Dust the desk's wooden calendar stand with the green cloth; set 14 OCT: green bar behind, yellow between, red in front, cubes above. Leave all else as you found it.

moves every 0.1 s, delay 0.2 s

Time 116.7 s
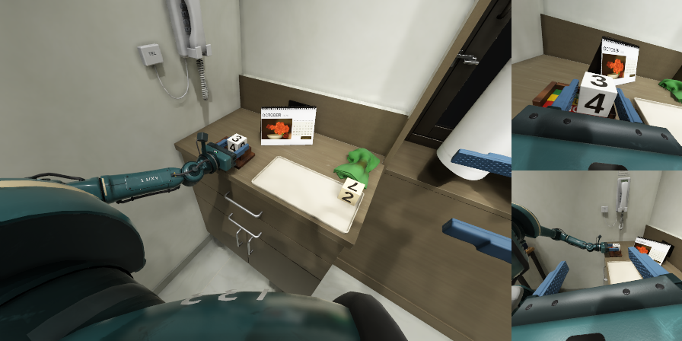C543 R560543290419507558556483581110e601600213 L484597395558505581581500442064e397572304 E527543

L490483467494500501500
L503486466489500502500
L518492474485499503500
L529499485484499504500
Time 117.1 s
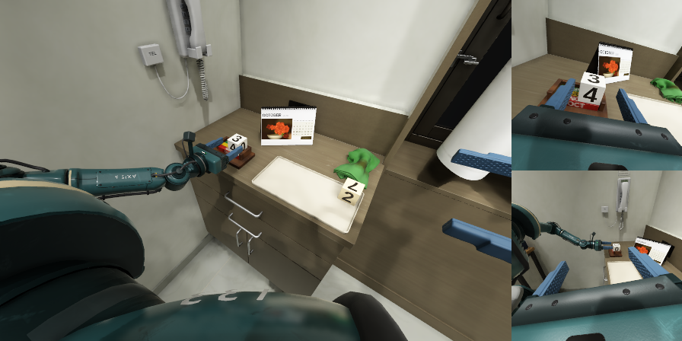C543 R560543290419507558556483581110e601600213 L478591383558510581582498442076e389560301 E527543

L536503490483500504500
L540504489481500504500
L543504487479499505500
L547504486477500506500
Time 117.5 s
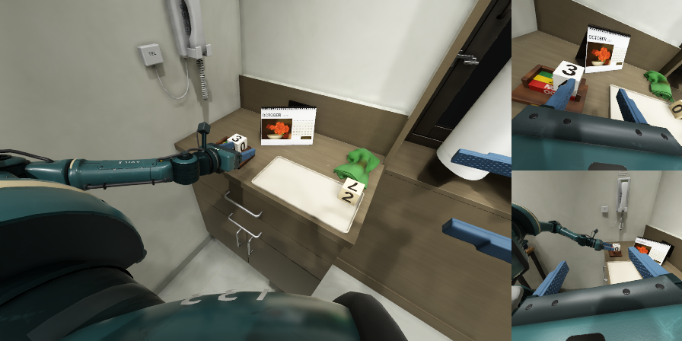C543 R560543290419507558556483581110e601600213 L491590376556531577583489445076e391558304 E527543

L550504485475500506500
L551504484475499506500
L551504482475499507500
L551503482475499506500
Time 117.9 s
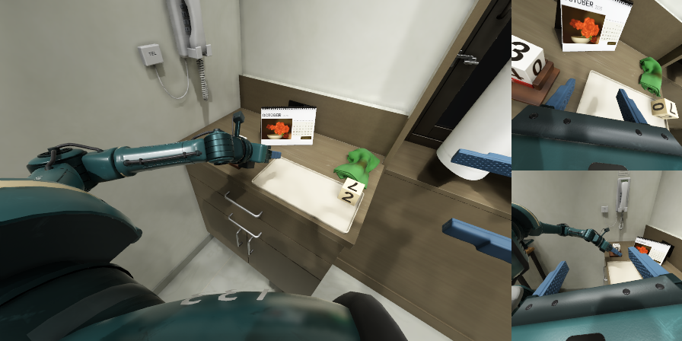C543 R560543290419507558556483581110e601600213 L508592371552555565584478450076e407564317 E527543

L551502483475499506500
L551502483475499506500
L551501482475499506500
L551500482475499506500
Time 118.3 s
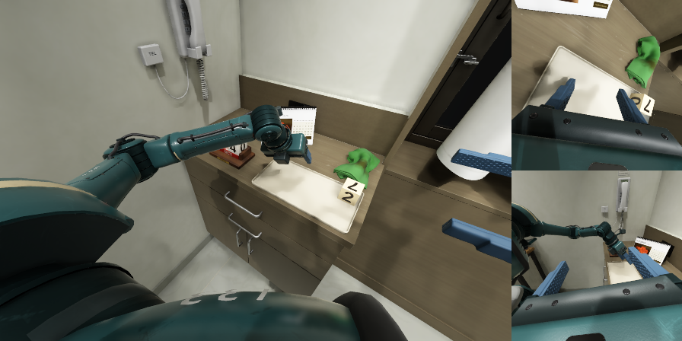C543 R560543290419507558556483581110e601600213 L533593363545581537587469463076e433567329 E527543

L551499482475499506500
L550499483476498506500
L548499484477498505500
L541499486480499504500
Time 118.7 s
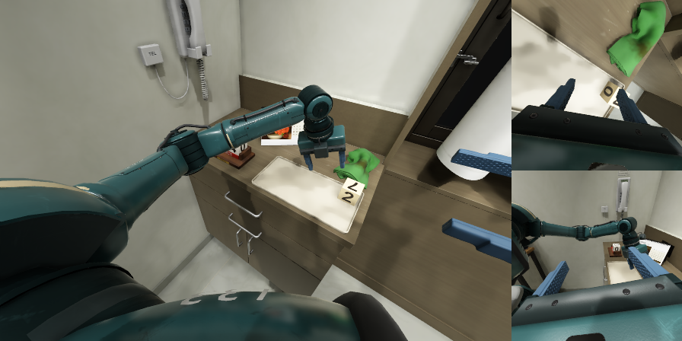C543 R560543290419507558556483581110e601600213 L552593356538592508590465474076e461563332 E527543

L531499489485499504500
L519499494491499502500
L508500498
hold
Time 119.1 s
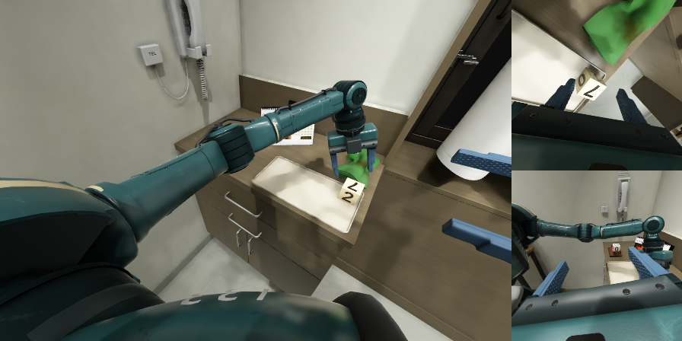C543 R560543290419507558556483581110e601600213 L570592349531593480593466486076e486556326 E527543

L499500501
hold
hold
L500500500498496501500
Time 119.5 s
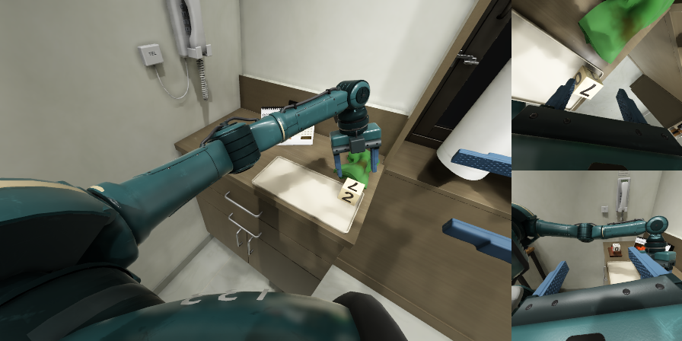C543 R560543290419507558556483581110e601600213 L571592349532592479593465487076e489554324 E527543

L499500499496491502500
L498500497493485503500
L497500496491480504500
L497500496489478504500
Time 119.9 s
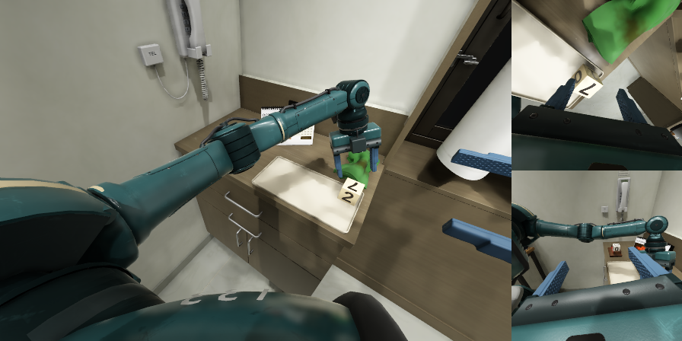C543 R560543290419507558556483581110e601600213 L571592348532592478594467497076e489555324 E527543

L497500496489477504500
L497500496489477505500e491504502
L497500495489477505500
L497499495489477504500
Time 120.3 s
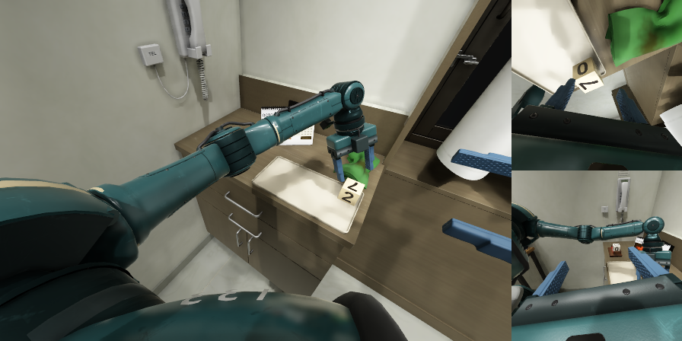C543 R560543290419507558556483581110e601600213 L570592347534590474591475532076e487557325 E527543

L497500496489477504500
L497499497489477504500
L498499496489478505500
L499506496491482504500
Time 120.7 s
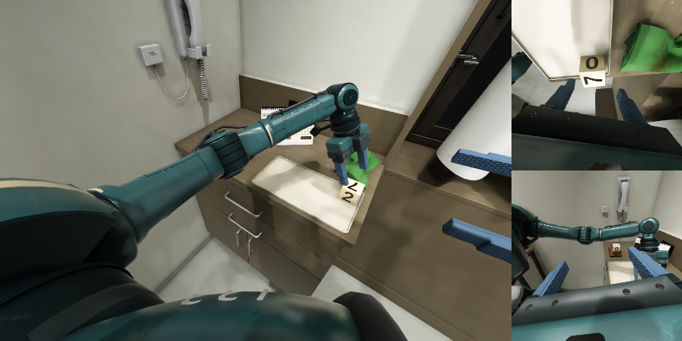C543 R560543290419507558556483581110e601600213 L568592345538588472576488564076e484560326 E527543

L502516495494487502500
L504525495497493501500
L505527495
L505523496
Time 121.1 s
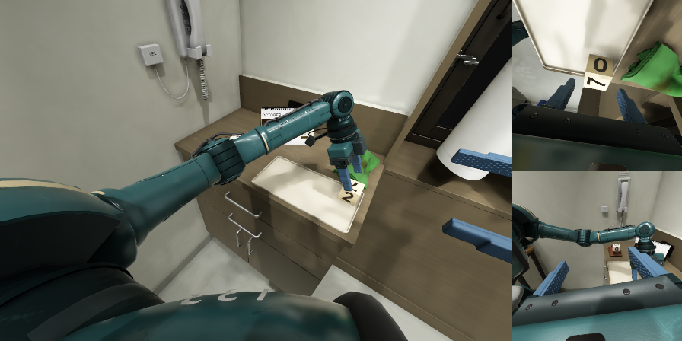C543 R560543290419507558556483581110e601600213 L568595344540587471560499580076e481564326 E527543

L504517497500500500460
L503511498
hold
hold
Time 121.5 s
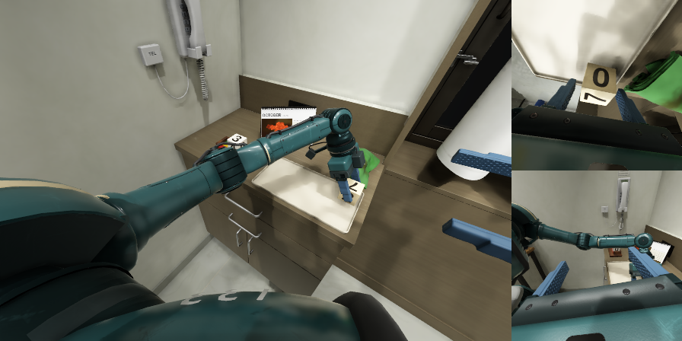C543 R560543290419507558556483581110e601600213 L570605342540587471559500581069e482568323 E527543

hold
hold
hold
hold
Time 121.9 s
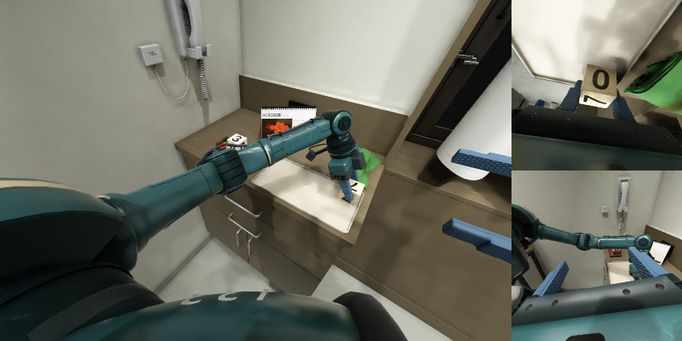C543 R560543290419507558556483581110e601600213 L571606342540587471559500581049e483569323 E527543

L499487501
L497474502500499501500
L490463506499495503500
L482462510498489506500e489482512
L475469514497483509500e484484512
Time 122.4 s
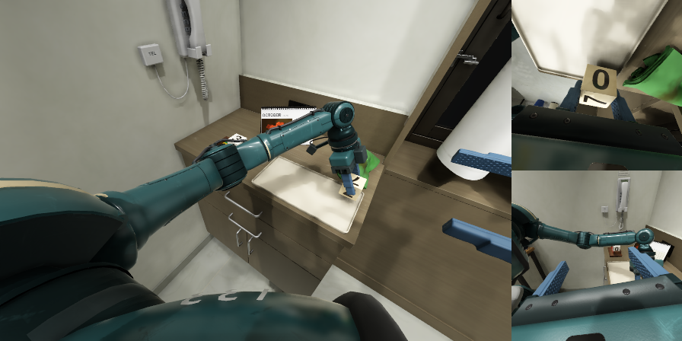C543 R560543290419507558556483581110e601600213 L570599342540587471558501582049e482567324 E527543

L470481516497478512500e483489510
L468487517496476513500e483492508
L467488518497476513500e483491508
L467489517497476512500
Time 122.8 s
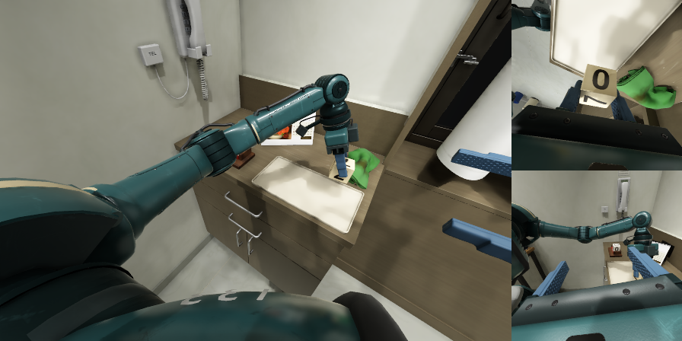C543 R560543290419507558556483581110e601600213 L559588348534591477533511594049e476561329 E527543

L467490517498475512500
L467491518499474511500
L467493517500474511500
L467495517500475511500e480487506
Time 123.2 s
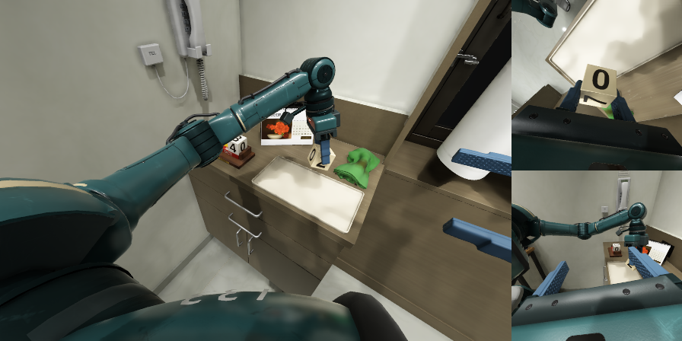C543 R560543290419507558556483581110e601600213 L545583355525596484496517598049e469557332 E527543

L467495517500475510500e476481507
L466495518501474509500e476482506
L466495517502474509500e479483505
L467495517502474509500e479482503
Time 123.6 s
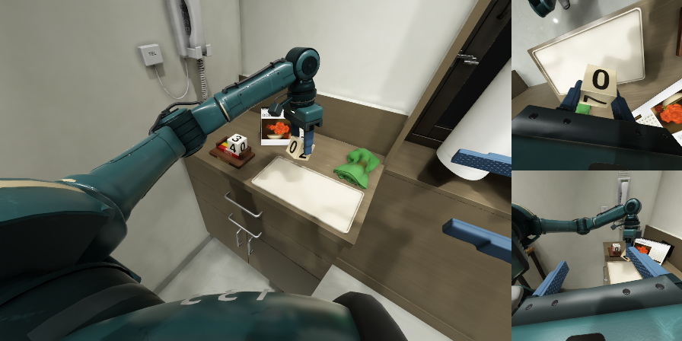C543 R560543290419507558556483581110e601600213 L531581362515599492457514589049e461552334 E527543

L467496517503474508500e480486502
L467497517504474507500e480488501
L467497517505474507500e483488501
L467497517505474507500e485492500
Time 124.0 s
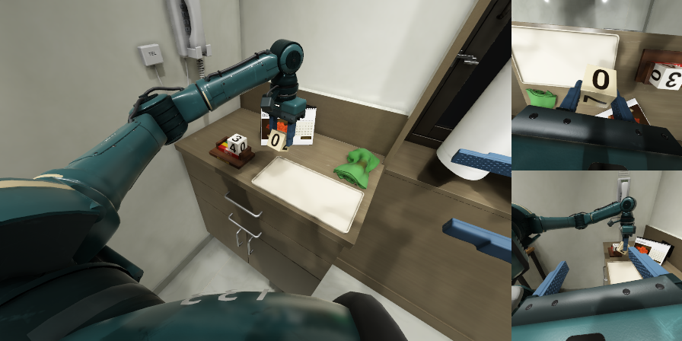C543 R560543290419507558556483581110e601600213 L517579370505600499426504567049e452546336 E527543

L467498517506474507500e485495499
L467499518507474506500
L467498517508474505500e484492499
L466498517508474504500e482491498
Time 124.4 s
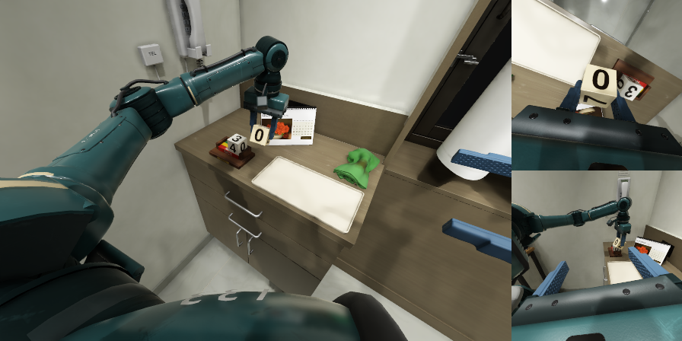C543 R560543290419507558556483581110e601600213 L503578377493600506406492534049e445542336 E527543

L467499517509475504500e484493498
L467500517509475504500e486497498
L468501517510475503500e487499498
L467501517511475503500
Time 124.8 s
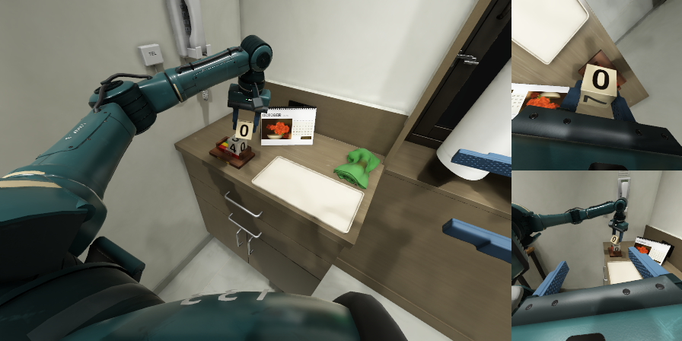C543 R560543290419507558556483581110e601600213 L489578384483598514401484496049e438540335 E527543

L467502517511475503500
L467503517512475502500
L467505517513476502500
L467507517513476501500
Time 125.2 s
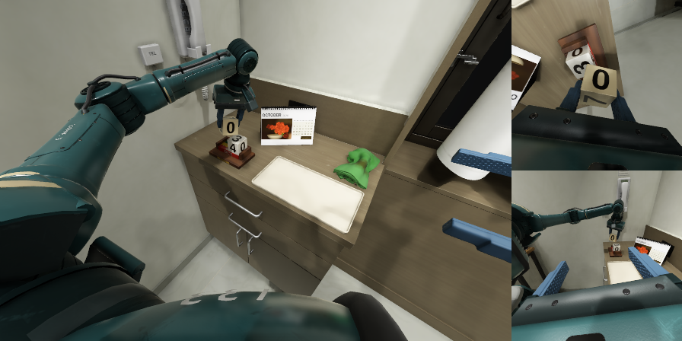C543 R560543290419507558556483581110e601600213 L475578391473594520411483458049e433540334 E527543

L468508517514477501500
L473512518514478500500
L481517518512481500500e500504500
L495519516507489501500e511506503
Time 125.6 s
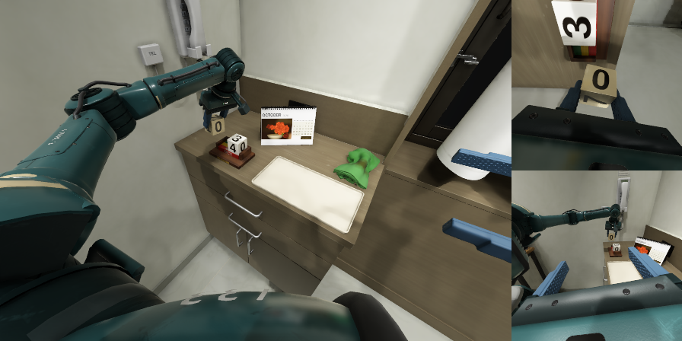C543 R560543290419507558556483581110e601600213 L461582398463589527432494427049e428542333 E527543

L507518512e516507504
L509512506501500500500e511504503
hold
hold
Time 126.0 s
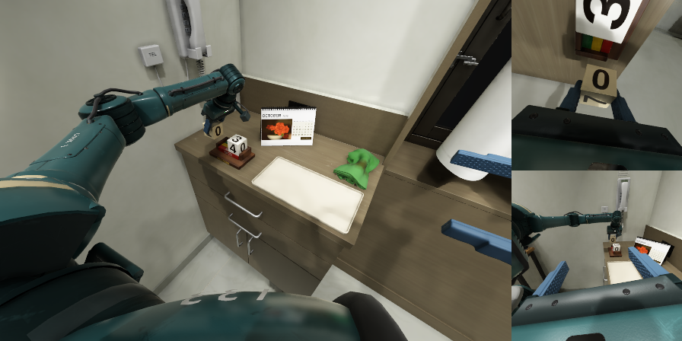C543 R560544290419507558556483581110e600601212 L459590404459586528443500418049e431545333 E527543

hold
hold
hold
L507502497499501499500
L515504493
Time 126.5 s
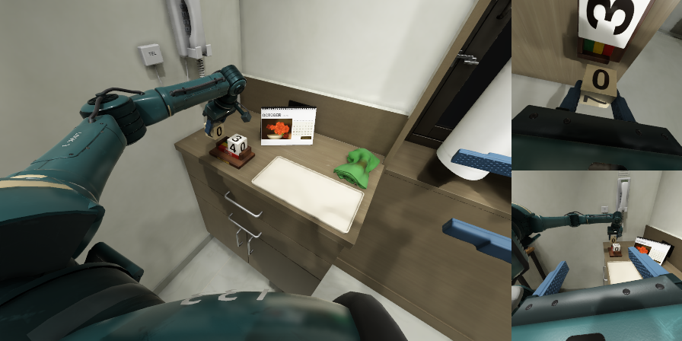C543 R560543290419507558556483581110e601600213 L460590405459586529443500418049e432545334 E527543

L521506491499501499500
L520506491499501499500
L515508493499501498500
L510508495499501498500
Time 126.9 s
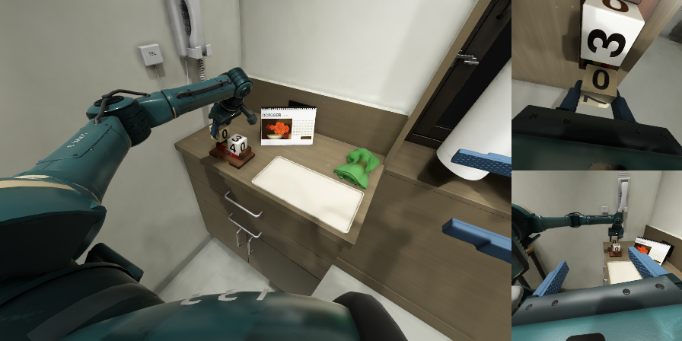C543 R560543290419507558556483581110e601600213 L466592402461587528442500419049e434546334 E527543

L506507497499500498500
L505505498499500499500
L503506499
L501507500
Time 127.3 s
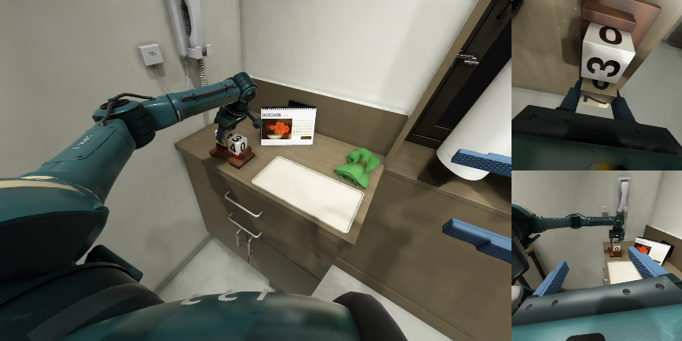C543 R560543290419507558556483581110e601600213 L470595400463589527441500419049e435548334 E527543

L500507501501500501500
L501505502502500502500
L501505502
L500505501
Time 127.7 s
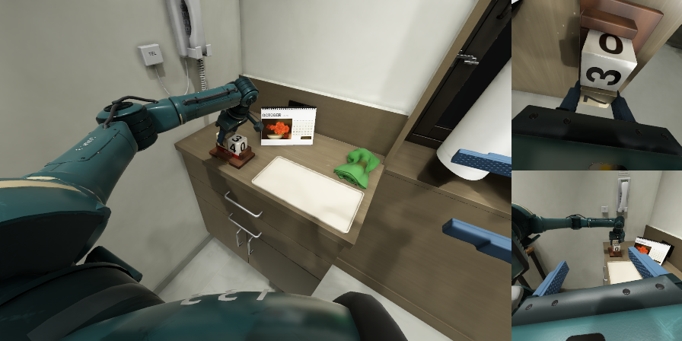C543 R560543290419507558556483581110e601600213 L471598400462588528441500419049e436549334 E527543

hold
hold
hold
L500501501500500500515
L500499500
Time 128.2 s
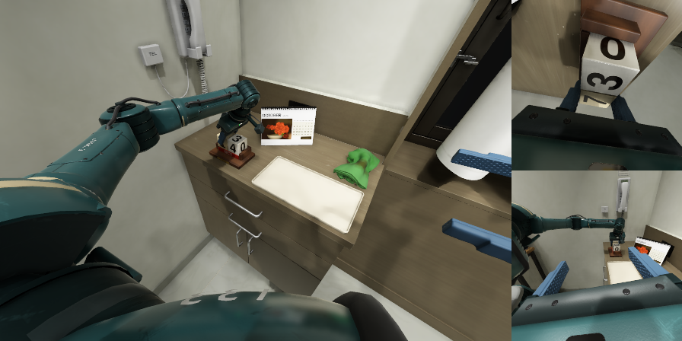C543 R560543290419507558556483581110e601600213 L471599401461588529441500419049e437550335 E527543

L502493499
L504484496
L508474494
L509466491499500500536e502483502
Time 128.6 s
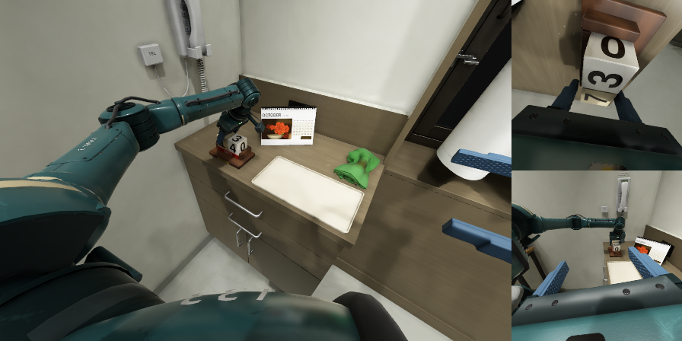C543 R560543290419507558556483581110e601600213 L471597400461588529441500419064e437549334 E527543

L506463480
L501464468500500500500
L495470459e473483495
Re500500501 L491474454e471474492
